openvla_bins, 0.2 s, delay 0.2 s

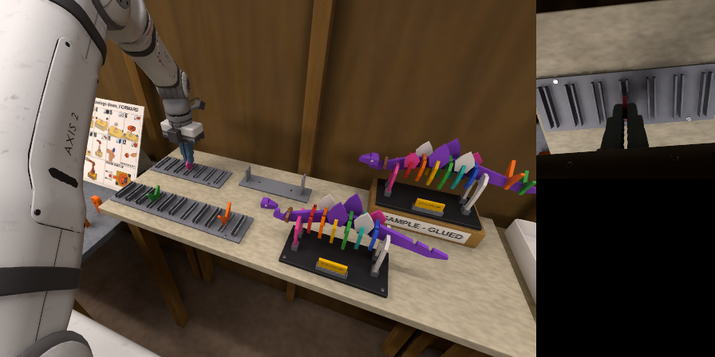R -245 -61 780, -1 80 60, 93 23 -29, 4. Base. Camera 471, 1 -79 -61

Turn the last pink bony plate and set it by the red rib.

146 127 107 129 146 141 0 128 128 128
